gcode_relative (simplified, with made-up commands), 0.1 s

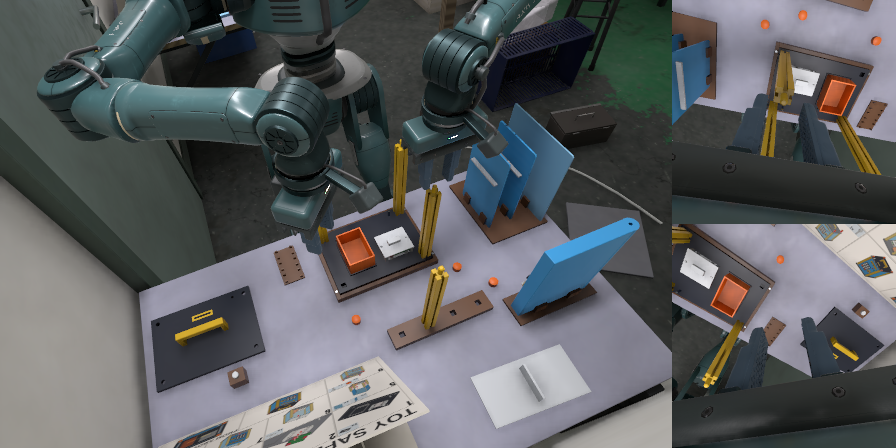R 522 -154 302, 0 0 -100, 74 -67 0, 34. L 472 62 268, 0 0 -100, 0 -100 0, 32. Base. Camera 843 -202 768, -57 13 -81, 35 93 -10

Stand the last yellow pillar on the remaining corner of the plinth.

T1 G91 G1 X11.4 Y18.4 Z-4.2 A0.0 B0.0 C-5.8 S34.5
T2 G91 G1 X-2.8 Y6.7 Z1.0
